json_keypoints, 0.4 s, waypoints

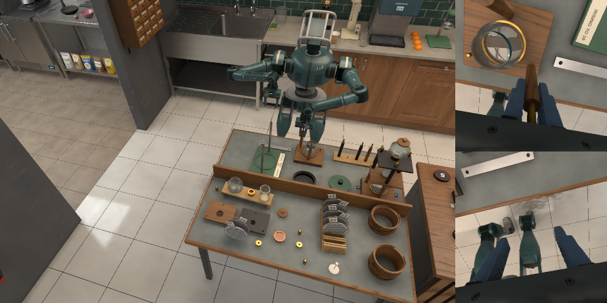R 310 -205 256, 1 0 -100, -1 -100 0, 65. L 434 32 152, 3 0 -100, 0 -100 0, 18. Base. Camera 1882 36 1480, -65 -24 -73, -29 95 -5
{"right": {"points": [308.9, -204.4, 376.4, 310.0, -162.2, 256.3, 309.3, -247.0, 256.5]}, "left": {"points": [431.2, 31.5, 271.5, 434.3, 13.0, 151.5, 434.2, 50.7, 151.6]}, "base": [0.0, 0.0, 0.000]}

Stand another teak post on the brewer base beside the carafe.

{"left": {"points": [424.9, 31.7, 269.7, 428.3, 21.9, 149.7, 428.3, 42.1, 149.8]}, "base": [0.2, 0.1, 0.000]}
